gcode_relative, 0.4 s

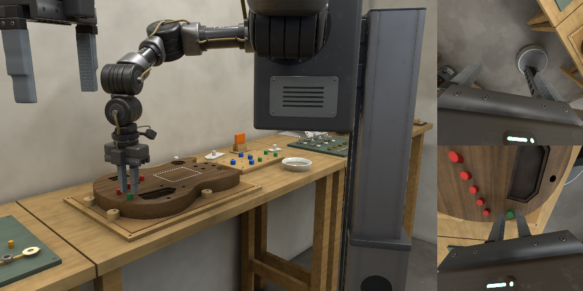R 489 -10 92, 1 0 -100, -98 21 -1, 24. L 323 461 404, 0 0 -100, 0 -100 0, 110. Base. Camera 33 863 443, 23 -94 -24, -97 -23 -1

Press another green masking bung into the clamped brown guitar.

T1 G91 G1 X-33.0 Y-68.3 Z15.0 A0.0 B0.0 C0.0 S32.3
